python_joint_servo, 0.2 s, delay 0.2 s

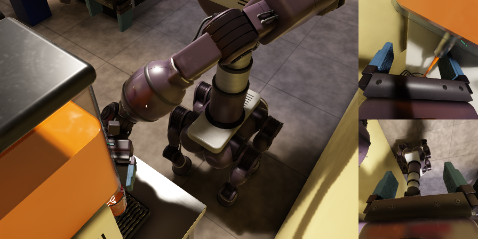R joints 91 60 -62 109 -73 100 -109, 503 -145 1331, 0 0 -100, 0 -100 0, 94. L joints 100 10 -131 59 -133 78 -48, 782 75 1127, 81 57 -13, 57 -82 1, 93. Torso joints 336. Camera 948 405 1788, -50 -37 -79, -60 80 1
right.servo_j([1.591, 1.046, -1.085, 1.904, -1.274, 1.752, -1.900])
right.gripper.move(0.094)
left.servo_j([1.746, 0.172, -2.295, 1.038, -2.321, 1.363, -0.833])
left.gripper.move(0.093)
torso.move(0.336)

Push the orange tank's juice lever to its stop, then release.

right.servo_j([1.592, 1.048, -1.084, 1.907, -1.274, 1.751, -1.898])
left.servo_j([1.778, 0.177, -2.284, 1.127, -2.304, 1.424, -0.797])
left.gripper.move(0.094)
